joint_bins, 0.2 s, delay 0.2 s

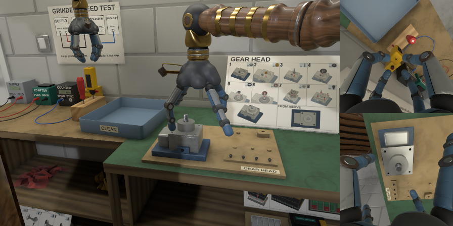R joints 51 50 -104 113 48 -94 105, 532 -115 985, 0 0 -100, 76 -65 1, 144, tips 0 -86 179, 146 0 157, 0 77 179, -146 0 158. L joints 55 76 -88 70 76 -86 24, 776 513 1131, 0 0 -100, -99 -16 0, 52, tips 0 36 179, 36 0 179, 0 -35 178, -35 0 179. Torso joints 582. Base. Camera -123 -333 1251, 85 41 -33, 42 -91 -4

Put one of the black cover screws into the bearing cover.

137 129 124 130 127 130 124 149 128 133 128 128 128 128 128 122 128 128 128 128 128 128 128 128 128 128 128 68 128 128 128 128 128 128 128 128 128 128 128 128 128 128 128 128
